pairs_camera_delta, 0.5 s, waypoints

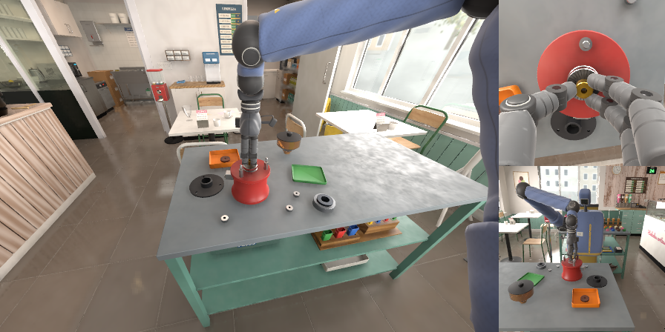R 4 -29 624, 0 82 57, -9 57 -82, 12, tips 0 -18 177, 15 16 177, -15 16 178. Camera 1335, 0 -82 -57

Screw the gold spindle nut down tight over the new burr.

position x=+3 y=+1 z=-3 rotation rx=+0.1 ry=+44.9 rz=+30.9 grip=-12 thumb thumb_x=+0 thumb_y=+9 thumb_z=-4 index index_x=+0 index_y=-6 index_z=-2 middle middle_x=+0 middle_y=-5 middle_z=-2
